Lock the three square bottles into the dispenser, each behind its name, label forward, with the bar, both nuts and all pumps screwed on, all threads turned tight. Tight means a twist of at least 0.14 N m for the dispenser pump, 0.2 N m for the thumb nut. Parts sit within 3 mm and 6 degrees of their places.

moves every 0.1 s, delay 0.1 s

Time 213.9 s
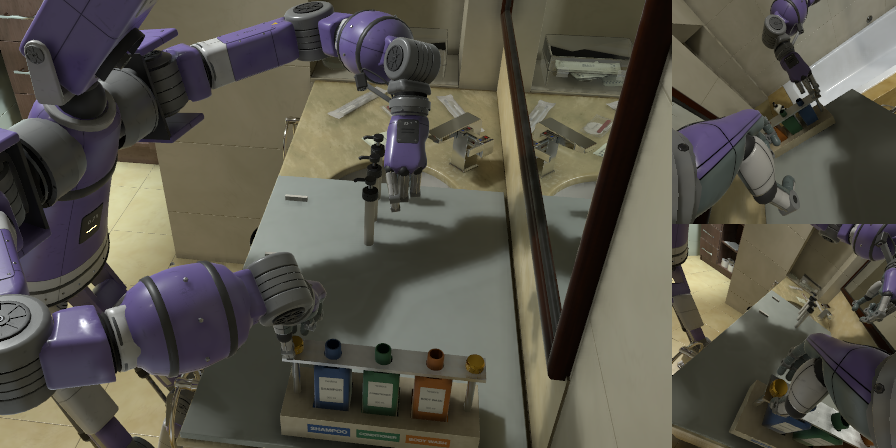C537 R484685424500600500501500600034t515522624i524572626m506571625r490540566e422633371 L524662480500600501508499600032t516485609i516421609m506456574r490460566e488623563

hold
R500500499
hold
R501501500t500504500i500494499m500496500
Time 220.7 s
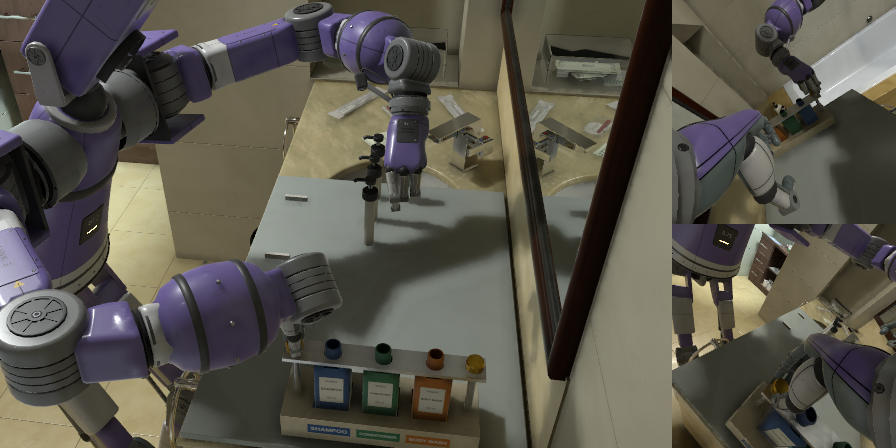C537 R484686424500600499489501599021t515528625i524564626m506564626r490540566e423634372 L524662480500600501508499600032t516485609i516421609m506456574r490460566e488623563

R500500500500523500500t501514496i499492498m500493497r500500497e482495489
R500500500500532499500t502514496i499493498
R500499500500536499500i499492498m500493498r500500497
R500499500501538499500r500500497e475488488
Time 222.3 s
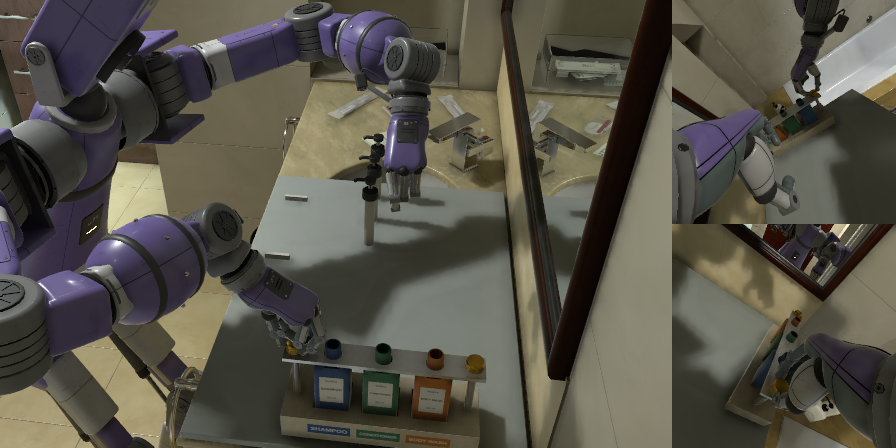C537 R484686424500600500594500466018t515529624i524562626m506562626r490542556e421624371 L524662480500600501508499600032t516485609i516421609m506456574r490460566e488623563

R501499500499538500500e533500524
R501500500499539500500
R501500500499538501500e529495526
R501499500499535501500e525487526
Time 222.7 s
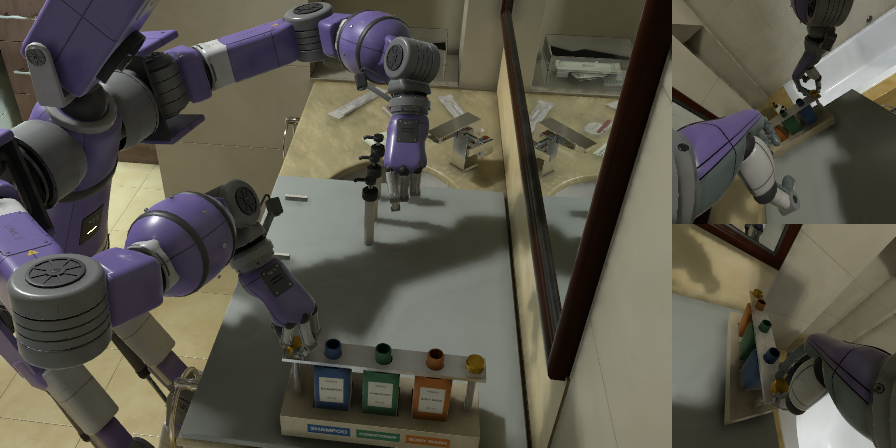C537 R484686424501600500562500421018t514529624i524562626m506562626r490542556e434624381 L524661480500600501508499600032t516485609i516421609m506456574r490460566e488623563

R501499500499522500500e515486518
hold
R500499500500502501500t505514496r500501499
hold
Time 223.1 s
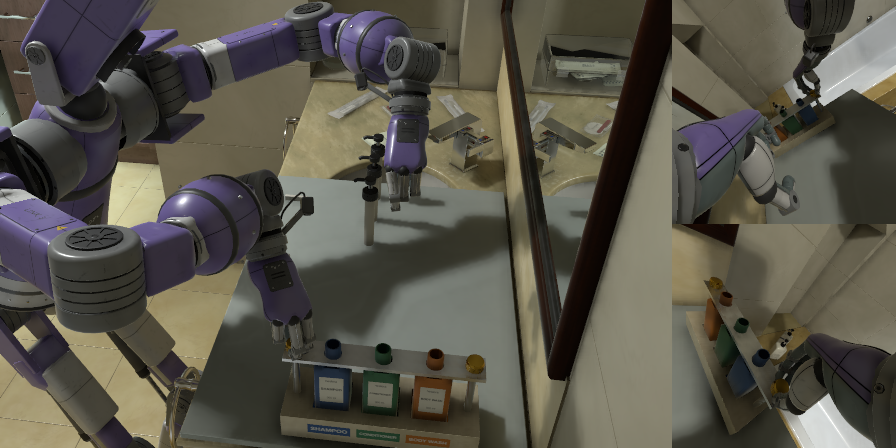C537 R484686424501600499539499408018t514529624i524562626m506562626r490542556e437620385 L524662480500600501508499600032t516485609i516421609m506456574r490460566e488623563

hold
R501498500t503511497i499495498m500495498
R501497500500499500500t501504499i499498499m500498499e499489501
R501497500500492500500t500499500i500501500m500501500e495484499
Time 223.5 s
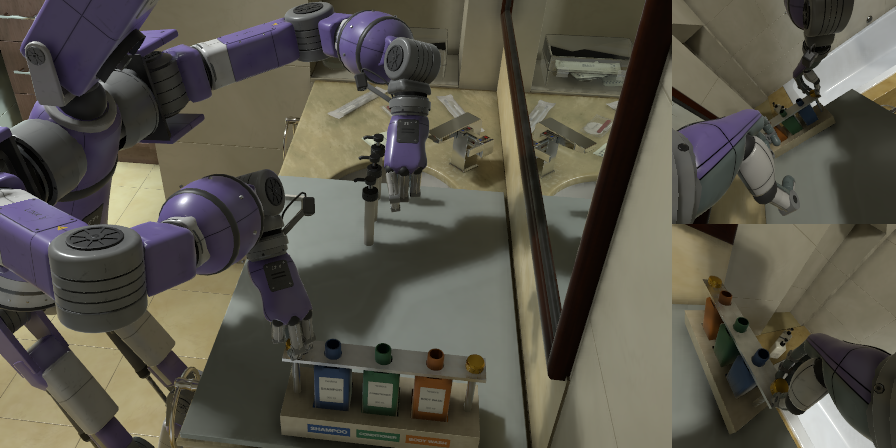C537 R484686424500600499539500408019t515529624i524562626m506562626r490543555e437619385 L524662480500600501508499600032t516485609i516421609m506456574r490460566e488623563

R501497500500482500500t500499500i500501500
R500498500500467501500t500499500i500502500m500502500
R499501500500454501500t500498500i500503500m500502500
R499501500500448500500t500494500i500507500m500507500r500499502
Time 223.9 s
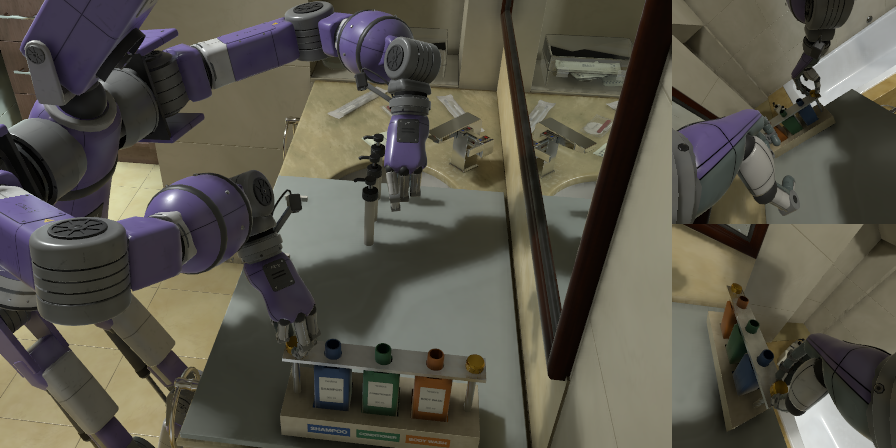C537 R485685424500600499569500428022t515527624i524564626m506564626r490543555e429616378 L524662480500600501508499600032t516485609i516421609m506456574r490460566e488623563

R499500499501448500500t500494500i500507500m500508500r500499505
R499500499501446501500t500496500m500505499r500499505e457502474 Le501500500
R499500500500448501500t500499500r500499505
R500500500501454500500t500501500r500499505
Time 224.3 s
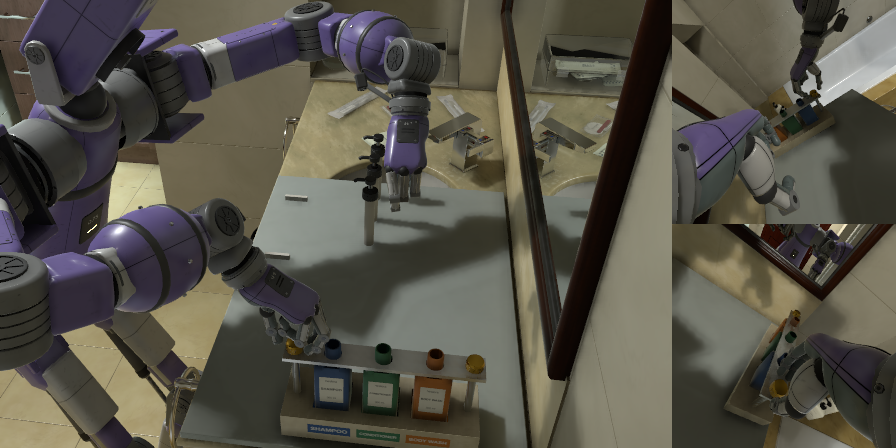C537 R484685424499600499600501497035t515521624i524571626m506571625r490542560e413617368 L524662480500600501508499600032t516485609i516421609m506456574r490460566e488623563

R501500499501459500500r500499505
R501500499501462500500
R501499500501464500500r500499502
R501499500501466500500
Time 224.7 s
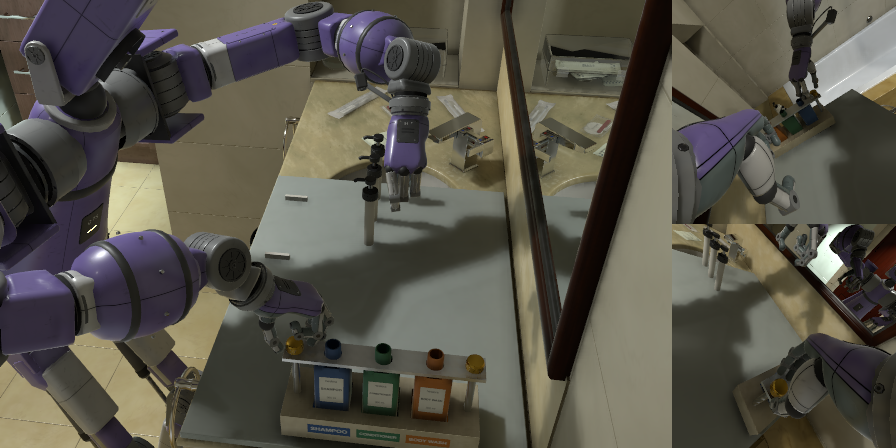C537 R484686424499600498584501554034t515522624i524572626m506571625r490541566e409618366 L524662480500600501508499600032t516485609i516421609m506456574r490460566e488623563

R501500500501463500500e506531498
R500501500500456501500e517541503
R500501499500449501500
R500500500501447500500
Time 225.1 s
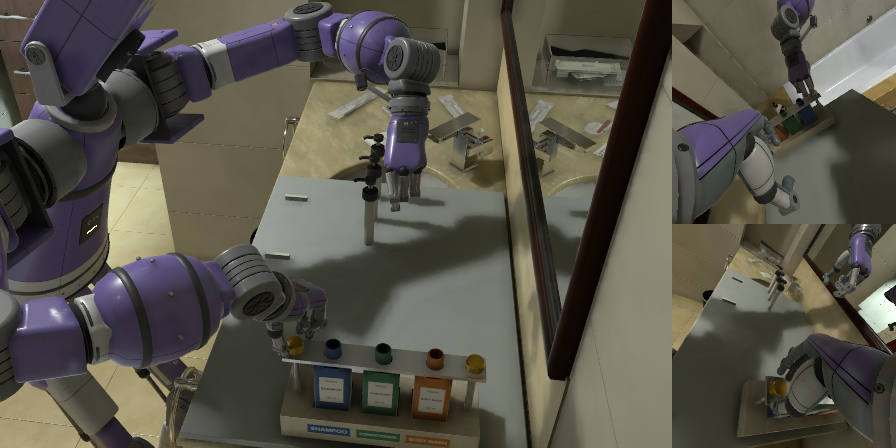C537 R484685424499600499540501592034t515522624i524572626m506571625r490540566e415631367 L524662480500600501508499600032t516485609i516421609m506456574r490460566e488623563

R500500501501454500500e532507519
R500500501500473500500
hold
R499501499499499501500
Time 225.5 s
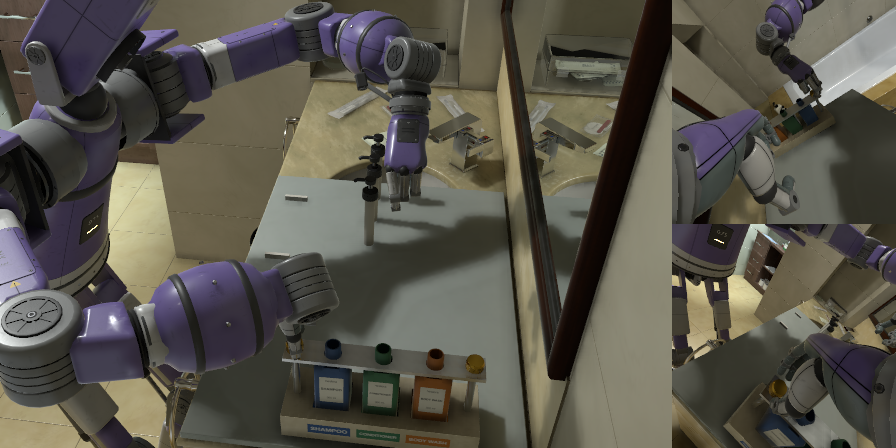C537 R484685424500600500488500599034t515522624i524572626m506571625r490540566e424633372 L524662480500600501508499600032t516485609i516421609m506456574r490460566e488623563

hold
hold
R501501501t500504500i500495500m500497500
R501503501t500505500i500494500m500496500
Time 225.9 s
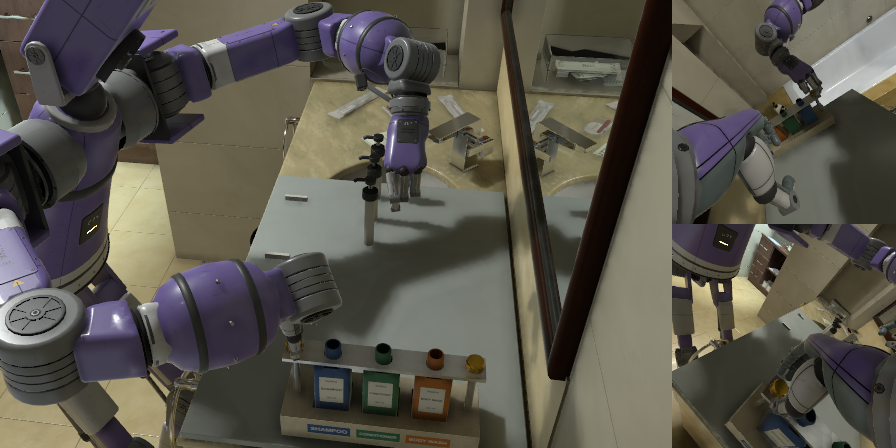C537 R484685424500600500488500599034t515522624i524572626m506571625r490540566e424633373 L524662480500600501508499600032t516485609i516421609m506456574r490460566e488623563

Ri500494500m500496500
Rt500504500i499494500m500496500
Rt500504500i500494500m500496500
Rt500499500i500494500m500496500
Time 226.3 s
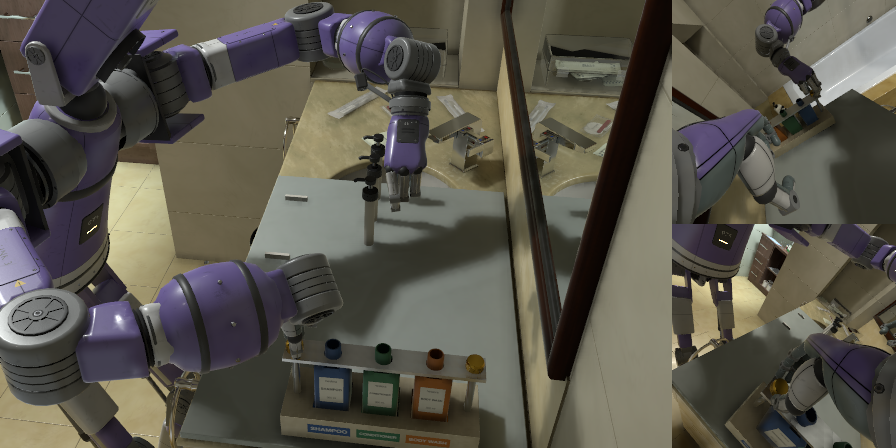C537 R484686424500600500488500599023t515527624i524564626m506566625r490540566e424633373 L524662480500600501508499600032t516485609i516421609m506456574r490460566e488623563

R500500500500506499500i500499499m500496500
R500500500500513499500m500496500
R500500499500524500500m500496500
R500500499500532500500t500502500i499498500m501500500e478493487
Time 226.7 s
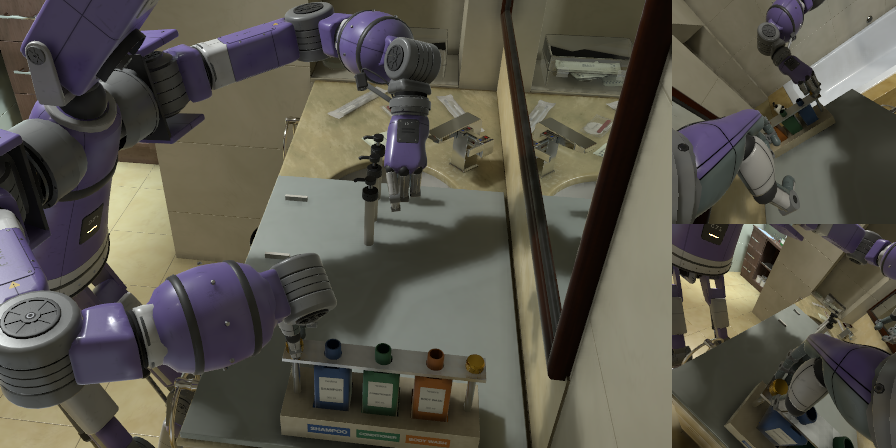C537 R485686425500600499501501600022t515526624i524563625m506562625r490540566e420633370 L524662480500600501508499600032t516485609i516421609m506456574r490460566e488623563

R500500499500536500500t500507499i499495500m500498499r500500499
R499499499500537499500t501512497i499493498m500496497r500500497
R499499499500538499500t502514496i499492497m499493497e479486491
R500499500500538500500r500500497
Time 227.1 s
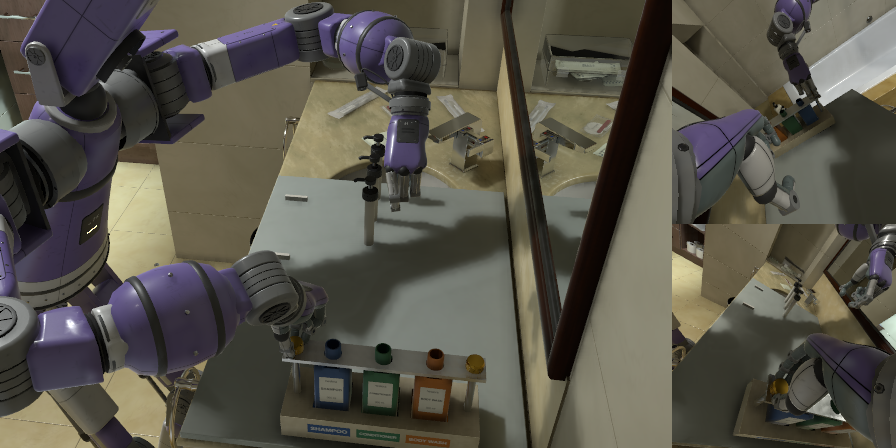C537 R484686424500600499552501586019t514528624i524562626m506562625r490540564e411628365 L524662480500600501508499600032t516485609i516421609m506456574r490460566e488623563

R500499500501538500500t502513497i498491497m500492497r500500497
R500499500501538499500i498491498
R499499501500538499500r500500497
R500499501500537500500e508495504
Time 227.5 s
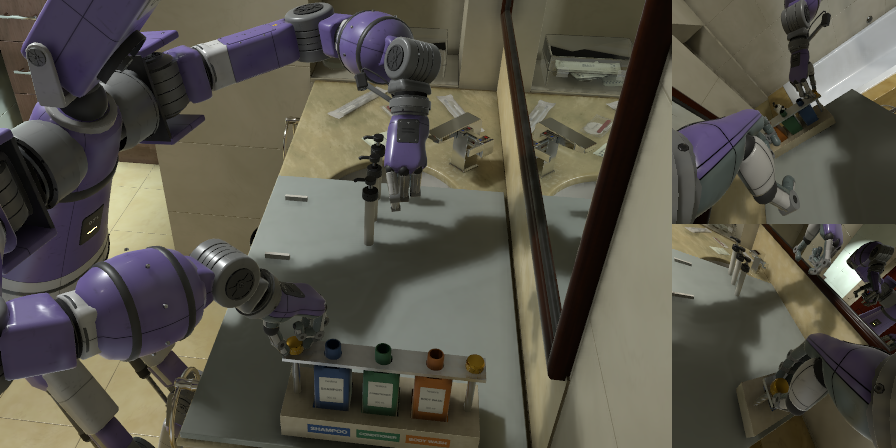C537 R484686424500600499589501546018t514529624i524562626m507562625r490540561e408624365 L524661480500600501508499600032t516485609i516421609m506456574r490460566e488623563

R500499501500538500500t503513496r500501497
R500499500500539499500
R500499501500538499500e524499512
R500498501500538500500t504513496r500501498
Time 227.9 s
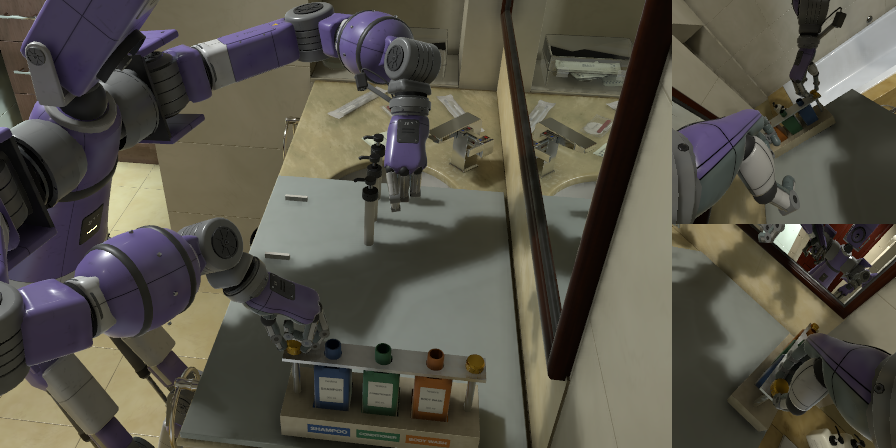C537 R484686424500600500600500492018t514529624i524562626m507562625r490541558e415624368 L524662480500600501508499600032t516485609i516421609m506456574r490460566e488623563

R500499501500537500500
R500499501499538500500e534500522
R501498501499538500500t504514497r500501499
R501498501499538500500
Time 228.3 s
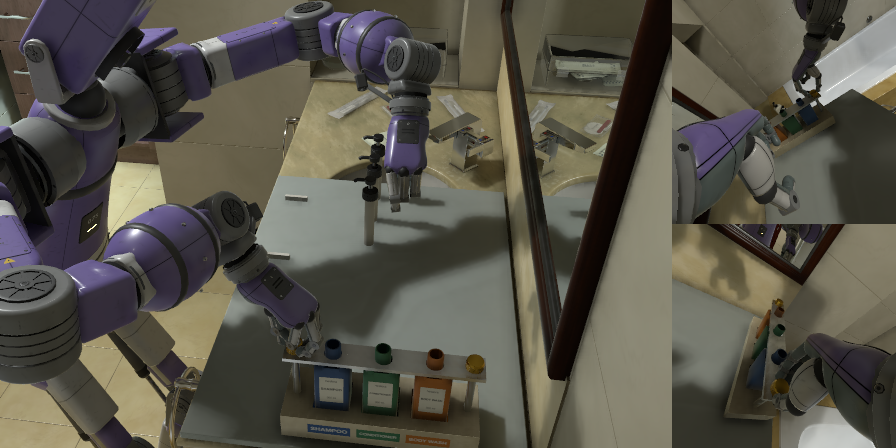C537 R484687424501600500581500441018t514528624i524561626m507561625r490542556e428624376 L524662480500600501508499600032t516485609i516421609m506456574r490460566e488623563

R500499501500537501500e528494526
R500499502500536501500e526484528
R501498502499523500500
Rt505514496
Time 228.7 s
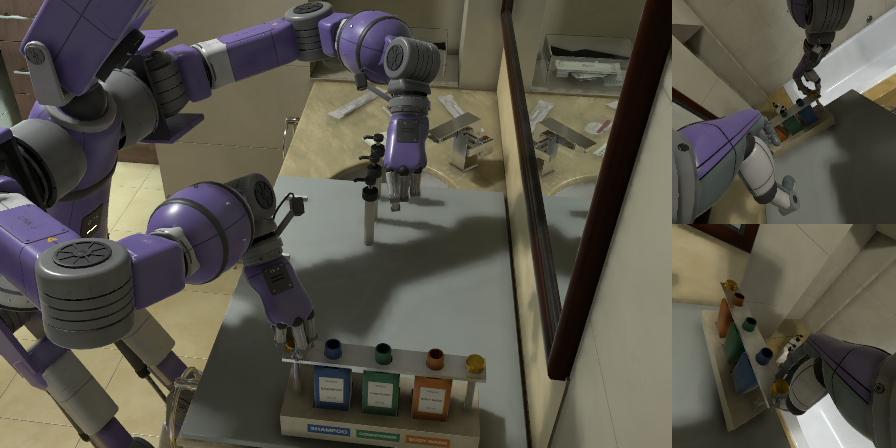C537 R484686424501600500542500409018t513529624i524561626m507562625r490543556e437621385 L524662480500600501508499600032t516485609i516421609m506456574r490460566e488623563

hold
R501498501500500501500
hold
Rt504510498i499494498m499495498
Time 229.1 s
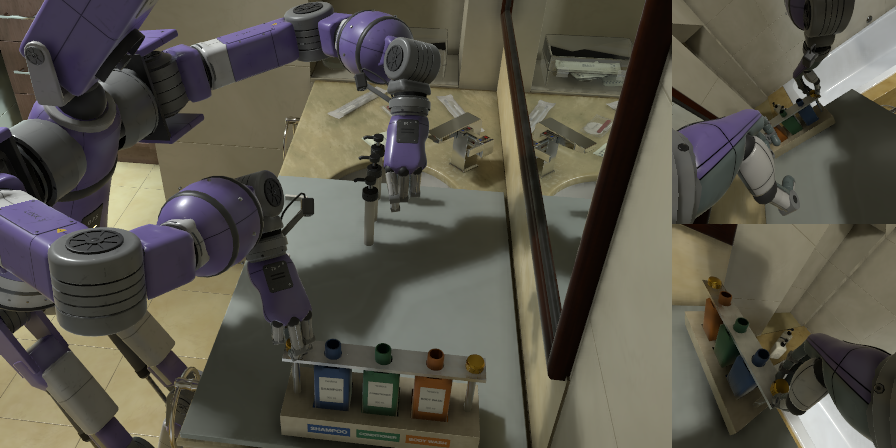C537 R484686424501600500539499408018t514528624i524561626m507562625r490543556e437621385 L524662480500600501508499600032t516485609i516421609m506456574r490460566e488623563

R501497501t502503499i500498499m500498499e501492503
R500496501500499500500t500499500i500501500m500501500e500488503
R500496501500491500500t500499500i500501500m501501500e495486498
R500498501500481501500t500499500i500502500m500501500e489487492
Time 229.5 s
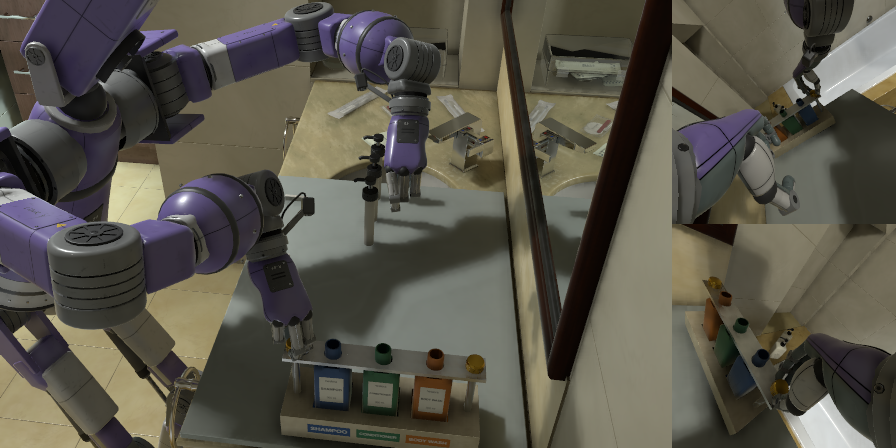C537 R484686424501600500541499409021t514527624i524563626m507564626r490543556e436617385 L524662480500600501508499600032t516485609i516421609m506456574r490460566e488623563

R500500500500467501500t500498500i500502500m500502500
R499501500500455501500t500494500i500507500m500507500r500499502
R499500500500449500500t501495500i500508500m500509499r500499505
R499500499500448500500t501497500m500506499r500499505
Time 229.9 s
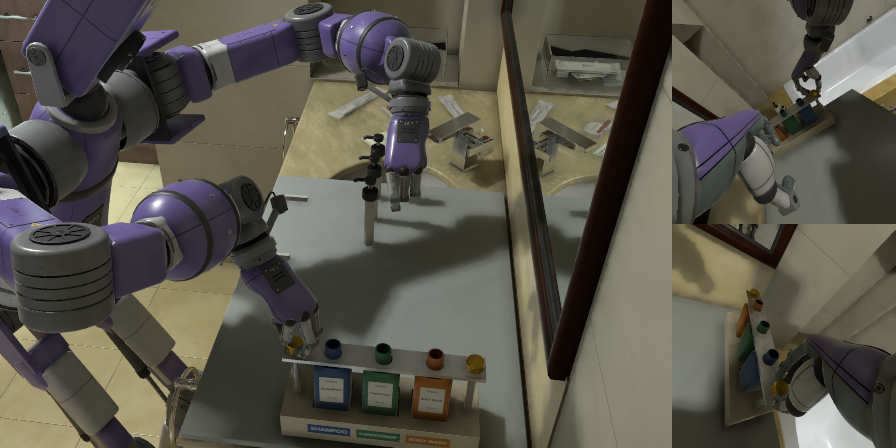C537 R485685425500600500582500442029t514524624i524567626m507568626r490542557e425616375 L524661480500600501508499600032t516485609i516421609m506456574r490460566e488623563

R500500499500447501500i500503500m500502500r500499506
R500500499500448501500r500499505e464500481
R500500499501453500500r500499505
R500500500501459500500
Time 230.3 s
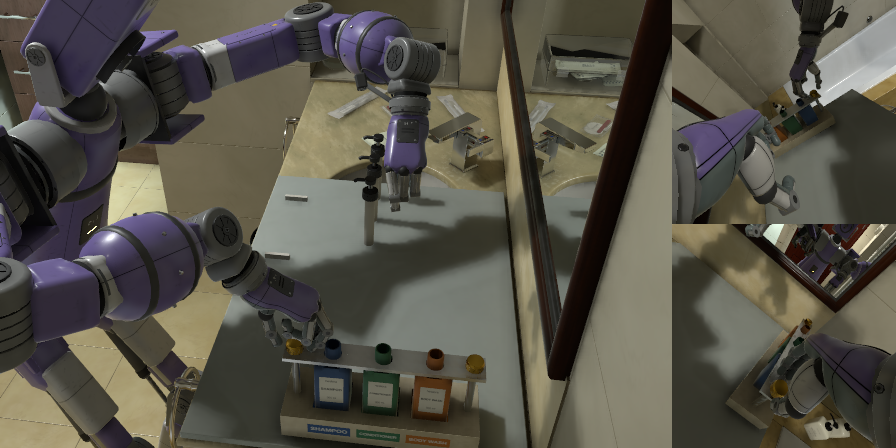C537 R484685424499600498599501515035t514522624i524572626m507572625r490541564e410617367 L524662480500600501508499600032t516485609i516421609m506456574r490460566e488623563

R500500500501463500500
R501500499501464500500
R501500499501465500500e503516498
R501500500501463500500e507534498
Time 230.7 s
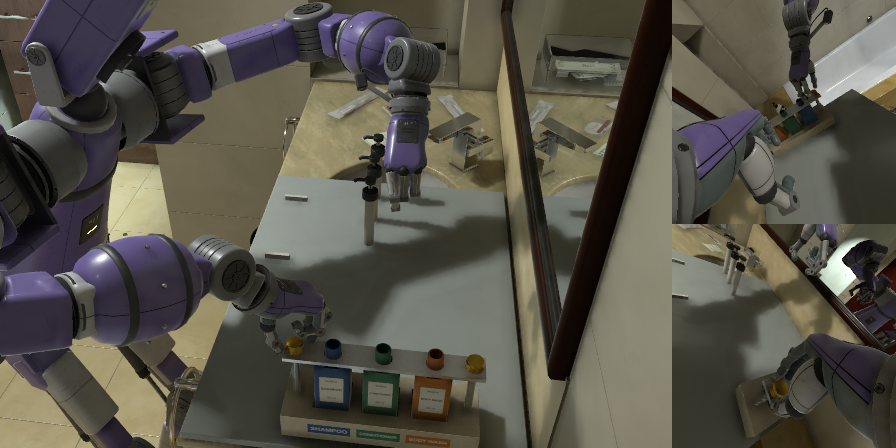C537 R484685424500600499577501564035t514522624i524572626m507572626r490540566e409620366 L524662480500600501508499600032t516485609i516421609m506456574r490460566e488623563

R500500500500456501500e516539503
R500501499500451501500
R501501500500448500500
R500501501500453500500
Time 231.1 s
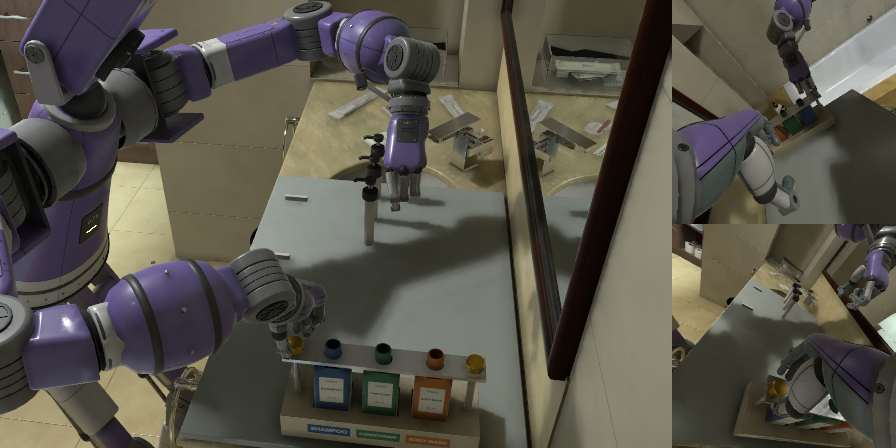C537 R484685424500600500522500598035t514522624i524572626m507572626r490540566e419633369 L524662480500600501508499600032t516485609i516421609m506456574r490460566e488623563

R500499501500472500500e522502513
hold
hold
hold
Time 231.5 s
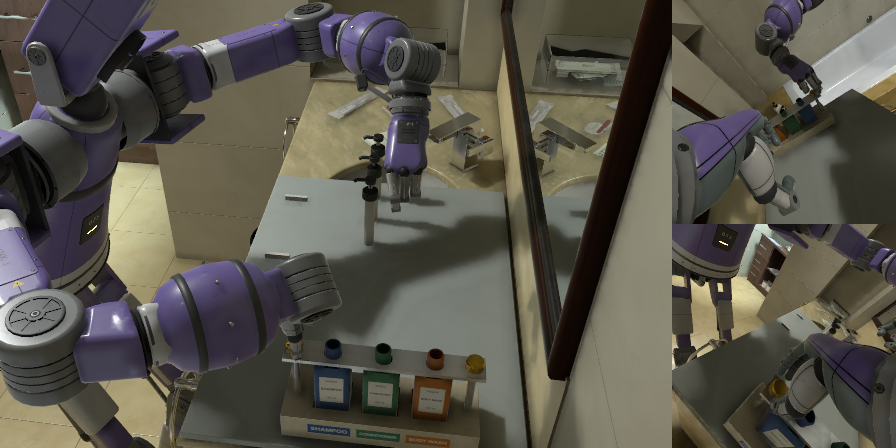C537 R484685424500600500488500599035t514522624i524572626m507572626r490540566e424633372 L524662480500600501508499600032t516485609i516421609m506456574r490460566e488623563

R500503500t501504500i500494499m500495499
R500504500t501505500i500493499
R499503500499499500500i500494500m500495500
Rt500504500i500496500m500496500
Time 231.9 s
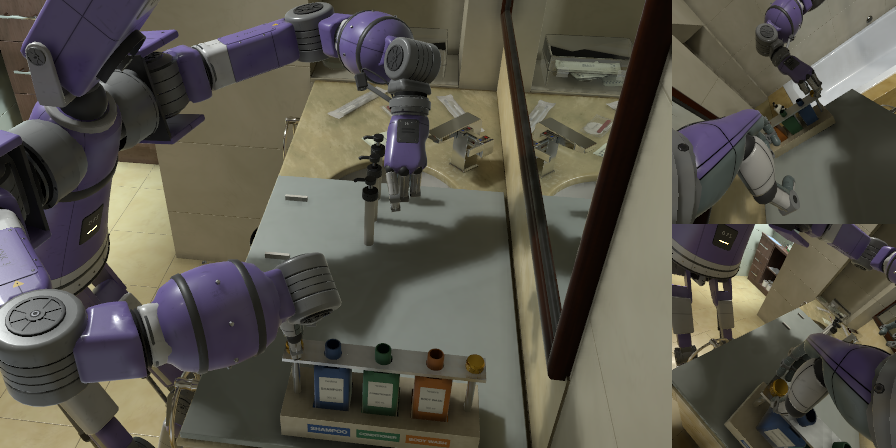C537 R484686424500600500488500599026t515526624i524566625m507568625r490540566e424633372 L524662480500600501508499600032t516485609i516421609m506456574r490460566e488623563

R500500500t500503500i500496500m500496500
R501500500500501500500t500504500i500495500m500495500
R500500500500507500500t500499500i500499500m499500500
R500500500500514500500t500505499i499498499m499498499r500500499
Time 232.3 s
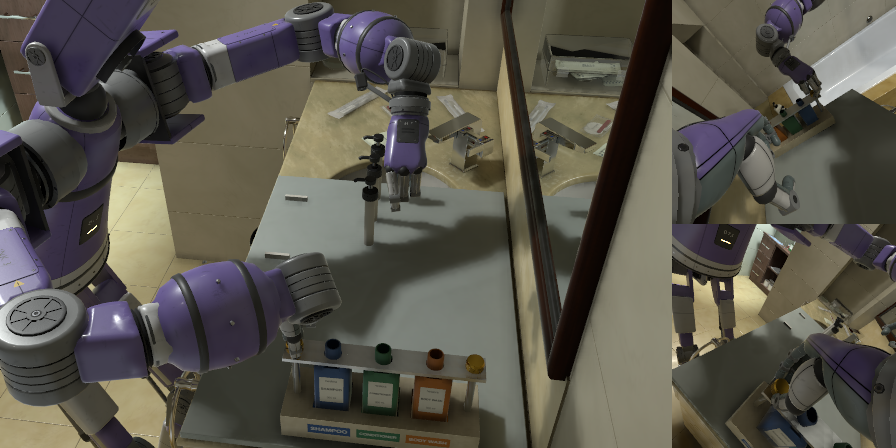C537 R484686424500600499489501599021t515528625i524563626m507564626r490540566e423633372 L524662480500600501508499600032t516485609i516421609m506456574r490460566e488623563

R500500499500524500500t501511497i499496498m499497498r500500497
R500500499500532500500t501514496i499494498m500494498e477492487
R500500500501536500500r500500497
R500499500501537499500t502512497i498493498m500494498r500500497
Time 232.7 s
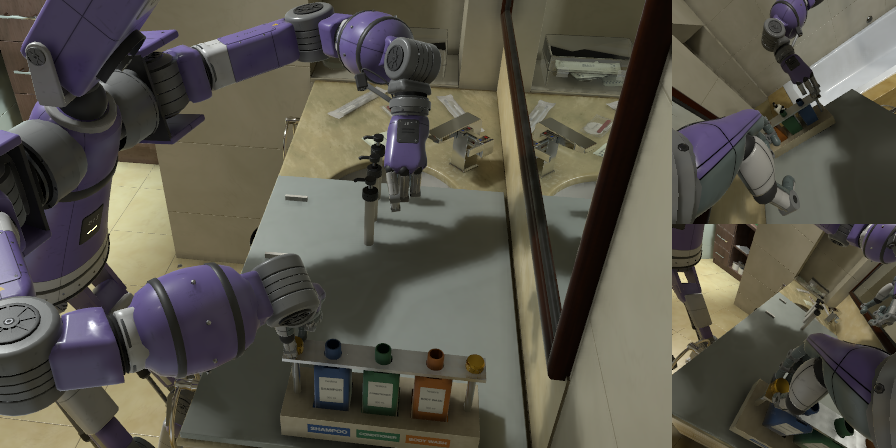C537 R484686424499600499527502596019t514530624i524563625m506564625r490540563e415631367 L524661480500600501508499600032t516485609i516421609m506456574r490460566e488623563

R500500500500538499500e479485491
R500500500500538500500r500500497
R500499500500537500500r500500497
R500500500500538500500
